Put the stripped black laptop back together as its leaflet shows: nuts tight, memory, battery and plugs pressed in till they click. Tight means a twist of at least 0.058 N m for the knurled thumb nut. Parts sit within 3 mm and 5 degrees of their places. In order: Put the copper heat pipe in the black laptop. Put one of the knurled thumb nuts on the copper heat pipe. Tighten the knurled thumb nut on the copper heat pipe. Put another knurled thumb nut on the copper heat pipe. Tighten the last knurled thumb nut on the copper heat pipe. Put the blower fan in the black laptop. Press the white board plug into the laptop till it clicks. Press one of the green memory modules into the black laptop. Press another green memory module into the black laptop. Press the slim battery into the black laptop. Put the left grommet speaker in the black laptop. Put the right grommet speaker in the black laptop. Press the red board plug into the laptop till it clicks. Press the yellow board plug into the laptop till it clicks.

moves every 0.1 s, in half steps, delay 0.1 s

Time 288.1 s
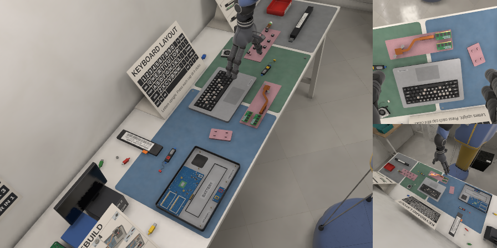C550 R532737518501600500429500429152t500408677i515590678m485590678e632622553

R501498497
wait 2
Re494500502
Re491496504
R499500496e490494507
Re490494507
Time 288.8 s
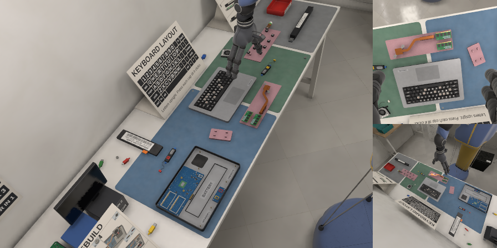C550 R532737518501600500429501429152t500408677i515590678m485590678e631621554

Re490494507
Re491492508
Re491490508
Re488490508
